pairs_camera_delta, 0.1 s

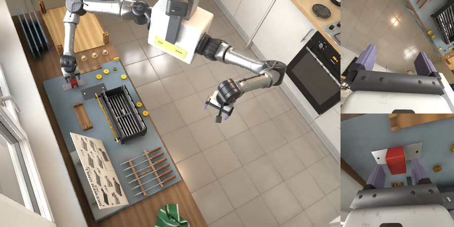R -634 -228 1779, -16 46 87, 88 -34 34, 64. L 213 -14 1266, -16 46 87, -88 -47 9, 94. Base. Camera 2454, 16 -46 -87

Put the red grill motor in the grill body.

R: position x=-3 y=+10 z=+18 rotation rx=+0.0 ry=-0.1 rz=+0.0 | L: position x=+0 y=+0 z=+0 | base forward=+0 left=+0 turn_left=+0.0
